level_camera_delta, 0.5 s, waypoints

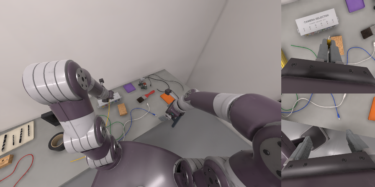R 151 499 284, -29 92 25, 62 -2 78, 94. L -230 546 437, -4 87 50, 100 1 6, 10. Base. Camera 741, 0 75 66, 100 0 0

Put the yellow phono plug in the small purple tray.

R500500501500500500500 L573552678499524499491 B500500500
